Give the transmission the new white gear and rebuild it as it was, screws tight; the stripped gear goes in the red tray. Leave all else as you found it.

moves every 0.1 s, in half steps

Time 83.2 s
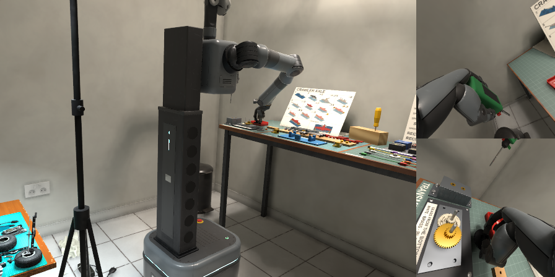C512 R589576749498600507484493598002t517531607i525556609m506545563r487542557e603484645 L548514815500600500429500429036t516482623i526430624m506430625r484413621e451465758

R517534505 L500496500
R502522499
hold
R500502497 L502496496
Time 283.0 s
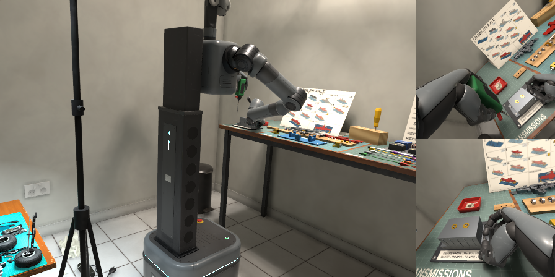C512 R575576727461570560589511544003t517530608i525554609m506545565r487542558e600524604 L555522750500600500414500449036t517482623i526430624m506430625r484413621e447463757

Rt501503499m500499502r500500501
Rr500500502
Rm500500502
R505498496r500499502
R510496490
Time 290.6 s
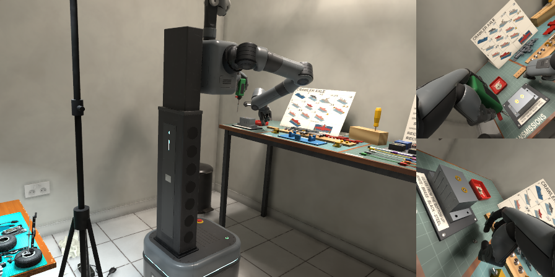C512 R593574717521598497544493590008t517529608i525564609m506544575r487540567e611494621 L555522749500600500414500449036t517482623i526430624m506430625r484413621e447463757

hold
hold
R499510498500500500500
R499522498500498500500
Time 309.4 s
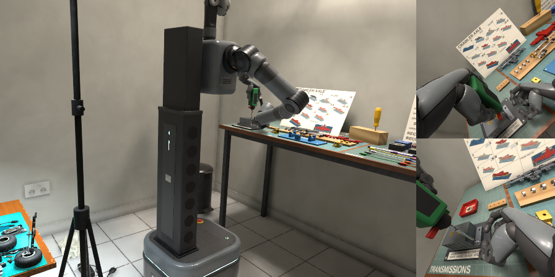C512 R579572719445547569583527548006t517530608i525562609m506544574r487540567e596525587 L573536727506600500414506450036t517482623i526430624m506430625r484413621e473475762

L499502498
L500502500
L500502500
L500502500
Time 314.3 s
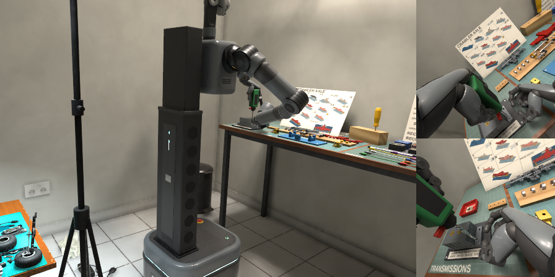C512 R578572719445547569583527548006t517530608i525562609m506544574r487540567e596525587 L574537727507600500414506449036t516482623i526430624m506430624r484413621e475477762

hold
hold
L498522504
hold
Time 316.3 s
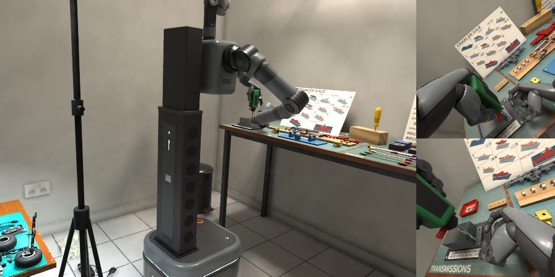C512 R578572719445547569583527548006t517530608i525562609m506544574r487540567e596525587 L574539727507600500414506449036t517482623i526430624m506430624r484413621e475477762

hold
L498518501
hold
hold
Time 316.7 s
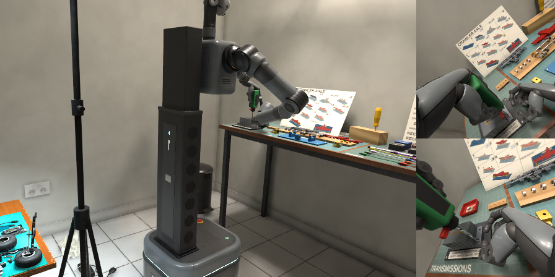C512 R578572719445548569583527548006t517530608i525562609m506544574r487540567e596525588 L574539727507600500415506447035t523483623i526430624m506433624r484413621e475477762

hold
L499514498498492501500
L499508498498480501500
L499504498500474500500
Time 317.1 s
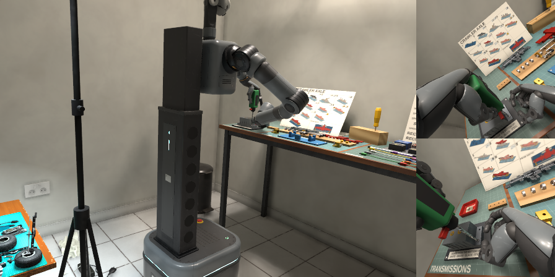C512 R578572719445547569583527548006t517530608i525562609m506544574r487540567e596525587 L574539727507600500419506441035t521483623i526430624m506432624r484413621e477478762

L497498500500474500500
L497492500500484500500
L500486500500494500500
L500488500
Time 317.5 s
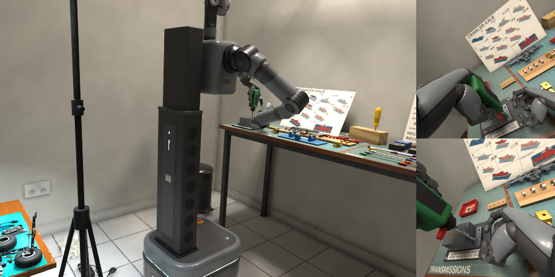C512 R579572719445547569583527548006t517530608i525562609m506544574r487540567e596525587 L574537727507600501427505432036t518482623i526430624m506431624r484413621e480478762

hold
hold
R503482495t500499500i500501500 L499480498
R508460491 L499458498
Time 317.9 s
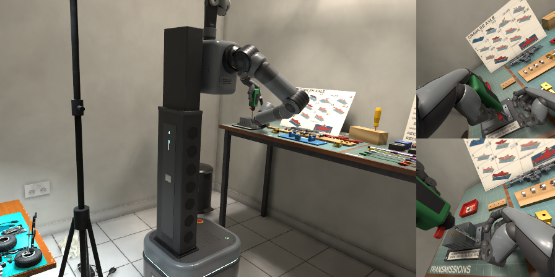C512 R579572719445547569583527548006t517530608i525562609m506544574r487540567e597524587 L574537727507600501427505432036t518482623i526430624m506431624r484413621e480477762

R512436486499500498500t500499500 L496436501
R517424479495498497500 L491428507501498502500
R529426469486496486500e550398488 L467442532500492503500
R541438462477494475500e549378491 L439462559500486503500
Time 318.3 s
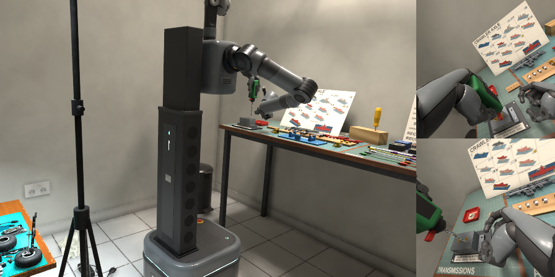C512 R583556714447553566584525548008t517529608i525563609m506544575r487540567e605509584 L571523730506600501429505430036t518482623i526430624m506431624r484413621e475471762

R547452460471492470500 L423476574498484504500
R547462460468492467500 L422478575498484504500
R549468458467492465500 L423478574500482503500
R550472457466490463500 L424478571501482504500
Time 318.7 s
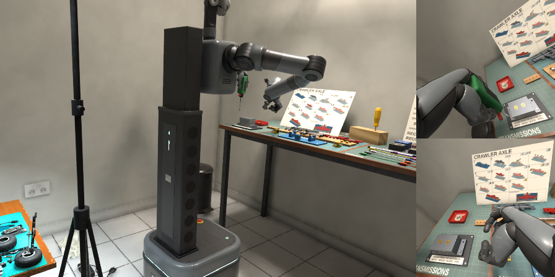C512 R594548705459577549586516548008t517529608i525563609m506544575r487540567e610487583 L554518746504600501438503421036t518482623i526430624m506431624r484413621e454464759

R549472458467490465500 L424480571499482506500
R548472461467492465500 L427480572499484506500
R548472461467492465500 L438482560500486503500
R548472461467492465500e500456503 L454486545500490503500
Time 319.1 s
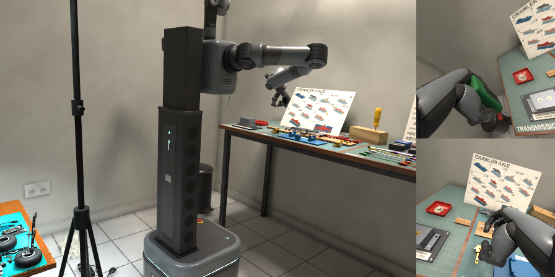C512 R604543696476593528586507550008t517529608i525563609m506544575r487540567e610475582 L541514759501600501447501415036t518482623i526430624m506431625r484413621e437458751

R547474460467492465500e500462503 L476492524500494503500
R550476460467492465500e500472503
R548476461467492465500e499480506 L502498499
R547476463467492465500e501482504
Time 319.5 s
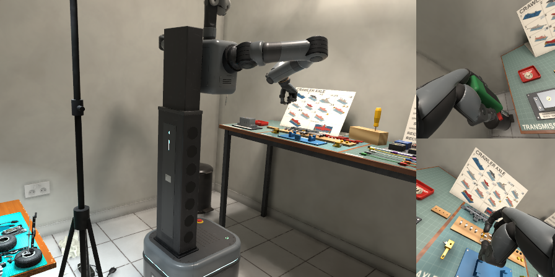C512 R616537685503600501583497555008t517529608i525563609m506544575r487540567e610468583 L536513764500600500450500413036t518482623i526430624m506431625r484413621e435457749

R538480467473494470500e499488506
R527484476480496478500
R516492488490498488500
hold
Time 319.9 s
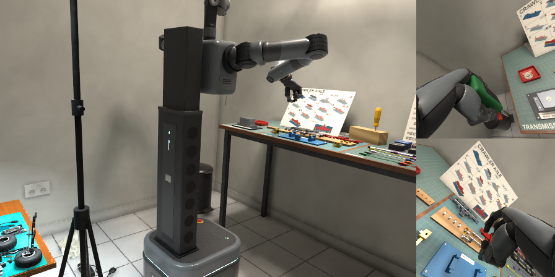C512 R623534680519597486581493559008t517529608i525563609m506544575r487540567e610467584 L536513764500600500450500413036t518482623i526430624m506431625r484413621e435457749

hold
R499500498
hold
B500500504
B500500510
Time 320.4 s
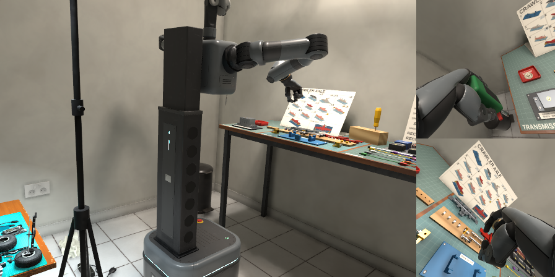C512 R623534680520597486580492559008t517529608i525563609m506544575r487540567e610467584 L536513764500600500450500413036t518482623i526430624m506431625r484413621e434457749

B500500518
B500500525
R497500502 B500500532
L497498500 B500500539
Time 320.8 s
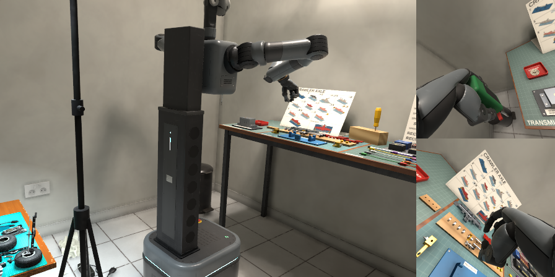C512 R620534689521597488576492564008t517529608i525563609m506544575r487540567e613467592 L527513767500600500456500410036t518482623i526430624m506431625r484413621e427457745

L497498500 B500500545
B500500551
R498498501 B500500556
B500500561
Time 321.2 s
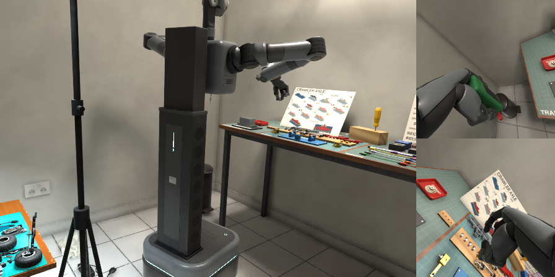C512 R612534705522597490568492573008t517529608i525563609m506544575r487540567e618467611 L510513770500600500468500405036t518482623i526430624m506431625r484413621e411457734

L497498500 B500500566
B500500571
B500500575
L499496498 B500500578
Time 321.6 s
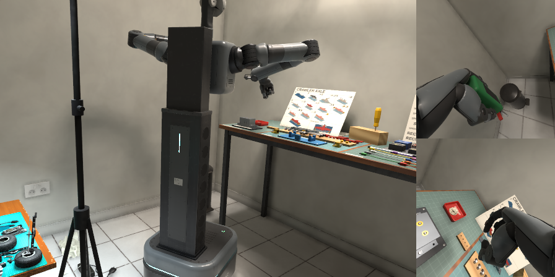C512 R595534728523597495552492585008t517529608i525563609m506544575r487540567e620467638 L482513772500600500487500401036t518482623i526430624m506431625r484413621e392457716

B500500581
B500500584
R499500498 B500500586
B500500586
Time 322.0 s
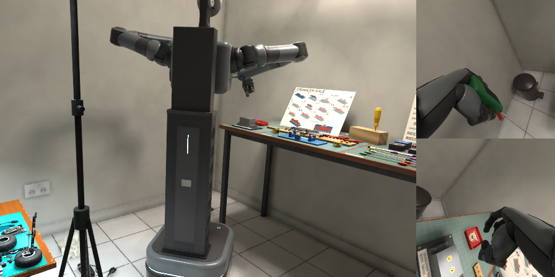C512 R569534750524597500530492595008t517529608i525563609m506544575r487540567e615467670 L449513766500600500511500401036t518482623i526430624m506431625r484413621e375457689

B500500587
B500500586
B500500586
B500500584
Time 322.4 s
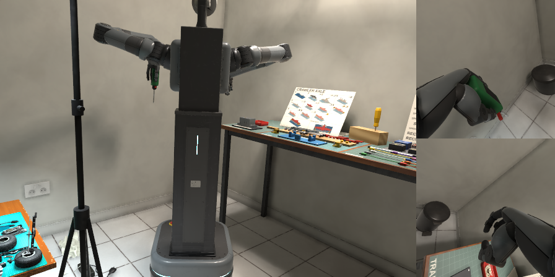C512 R533534768523597507502492600008t517529608i525563609m506544575r487540567e601467700 L413513749500600500539500408036t518482623i526430624m506431625r484413621e364457659

B500500583
B500500580
B500500576
B500500572
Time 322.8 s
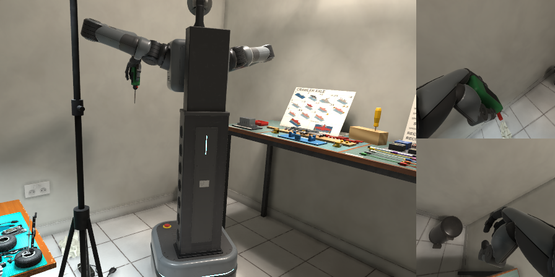C512 R500534775521597512478492597008t517529608i525563609m506544575r487540567e583467725 L388513728500600500560500420036t518482623i526430624m506431625r484413621e362457628

B500500568
B500500564
B500500559
B500500553
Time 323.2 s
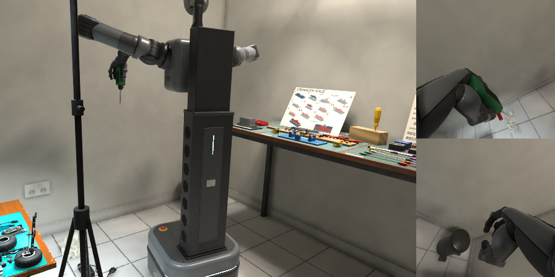C512 R472534774518597516460492591008t517529608i525563609m506544575r487540567e563467741 L372513707500600500574500433036t518482623i526430624m506431625r484413621e365457604

R503500500 B500500546
B500500540
B500500534
R503498500 L502498503 B500500527
